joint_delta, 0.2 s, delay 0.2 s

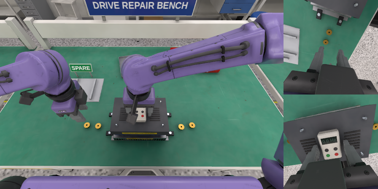R joints 133 16 66 117 -32 -77 106, 341 8 138, 0 0 -100, 0 -100 0, 64. L joints 121 71 79 140 -31 -116 23, 321 211 166, 0 0 -100, -100 -10 0, 36. Torso joints 717. Base. Head 0 56. Camera 122 0 571, 57 0 -82, 0 -100 0

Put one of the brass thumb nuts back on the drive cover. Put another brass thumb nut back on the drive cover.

R504601536543525412388472 L350470452507255636407500 B500500500 E500500
